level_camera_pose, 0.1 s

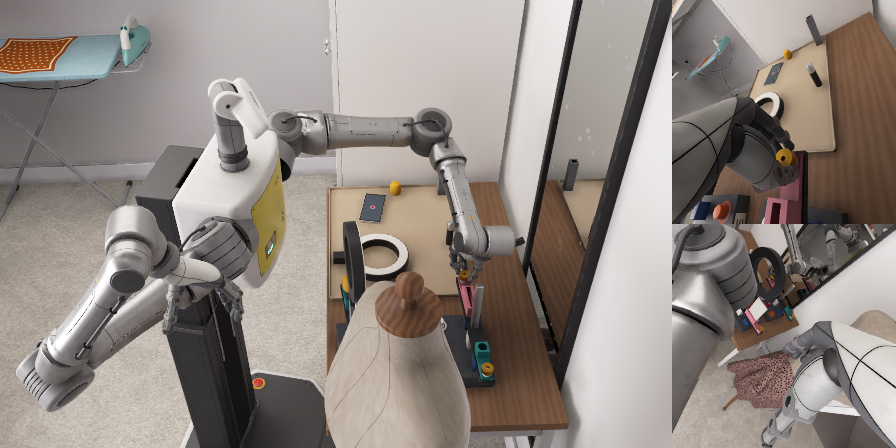R -281 945 844, -8 97 -21, 88 17 45, 104, tips 9 -10 133, 25 112 135, 7 113 135, -11 113 131. L 307 1364 1353, -1 100 -2, 50 -1 -87, 22, tips 15 -31 134, 25 -67 135, 7 -71 135, -11 -45 61. Base. Camera 1515, -2 65 76, 100 4 0
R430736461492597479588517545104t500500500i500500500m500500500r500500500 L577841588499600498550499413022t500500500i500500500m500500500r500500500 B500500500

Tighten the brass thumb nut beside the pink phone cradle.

L577841588500600499523499403007t500488497i499505499m500506498r500499500
